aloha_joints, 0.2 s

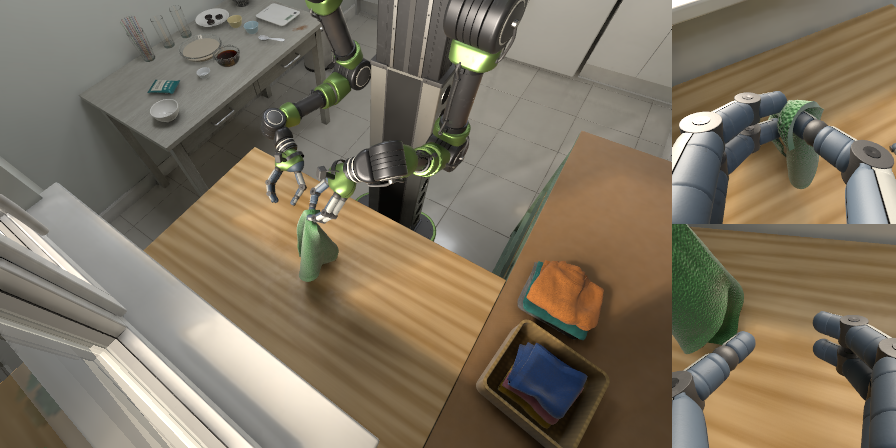R joints 13 -28 124 65 -82 34, 426 -130 978, 78 31 -54, 35 -94 -3, 44, tips 0 -31 146, 12 30 147, -12 30 147. L joints -8 -5 136 49 -96 70, 490 52 1119, 71 -30 -64, -47 -87 -11, 0, tips 0 8 143, 12 -7 145, -12 -6 145. Torso joints 708. Base. Camera 820 407 1833, -40 -35 -85, -57 82 -7
[-0.139, -0.090, 2.379, 0.858, -1.679, 1.217, 0.00, 0.000, 0.008, 0.143, 0.012, -0.007, 0.145, -0.012, -0.006, 0.145, 0.222, -0.494, 2.161, 1.142, -1.427, 0.586, 0.35, 0.000, -0.031, 0.146, 0.012, 0.030, 0.147, -0.012, 0.030, 0.147, 0.708, 0.000, 0.000, 0.000]

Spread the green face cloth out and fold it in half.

[-0.144, -0.089, 2.381, 0.856, -1.679, 1.222, 0.00, 0.000, -0.008, 0.135, 0.012, 0.007, 0.139, -0.012, 0.006, 0.139, 0.227, -0.501, 2.158, 1.136, -1.432, 0.538, 0.35, 0.000, -0.031, 0.146, 0.012, 0.030, 0.147, -0.012, 0.029, 0.147, 0.708, 0.000, 0.000, 0.000]
